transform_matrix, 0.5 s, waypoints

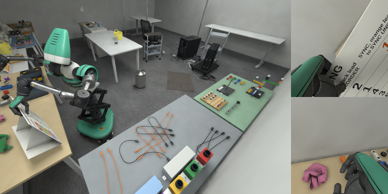R 441 -468 1109, 44 20 -87, 42 -91 0, 15, tips 17 26 107, 17 68 108, 6 44 74, -10 41 65, -22 39 59. L 557 96 1092, 16 25 -95, -87 50 -1, 0, tips 16 -38 123, 21 -50 125, 2 -48 123, -13 -46 121, -27 -48 108. Base. Camera 749 1035 1748, -69 -26 -68, -37 93 2
right matrix: 0.791 0.420 0.445 0.441 0.367 -0.907 0.204 -0.468 0.489 0.002 -0.872 1.109; gripper: 0.015; thumb: 0.017 0.026 0.107; index: 0.017 0.068 0.108; middle: 0.006 0.044 0.074; ring: -0.010 0.041 0.065; little: -0.022 0.039 0.059
left matrix: -0.473 -0.867 0.156 0.557 -0.829 0.498 0.255 0.096 -0.298 -0.008 -0.954 1.092; gripper: 0.000; thumb: 0.016 -0.038 0.123; index: 0.021 -0.050 0.125; middle: 0.002 -0.048 0.123; ring: -0.013 -0.046 0.121; little: -0.027 -0.048 0.108
base: 0.000 0.000 0.000

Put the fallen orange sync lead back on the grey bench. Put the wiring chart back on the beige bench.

right matrix: 0.791 0.420 0.445 0.440 0.367 -0.907 0.204 -0.468 0.490 0.002 -0.872 1.109; thumb: 0.016 0.026 0.107; index: 0.017 0.067 0.108; little: -0.021 0.039 0.059
left matrix: -0.473 -0.867 0.157 0.556 -0.829 0.498 0.255 0.096 -0.299 -0.010 -0.954 1.093; thumb: 0.019 -0.069 0.107; index: 0.019 -0.027 0.112; middle: 0.005 -0.041 0.119; ring: -0.011 -0.043 0.119; little: -0.026 -0.047 0.109
base: -0.012 0.005 0.067
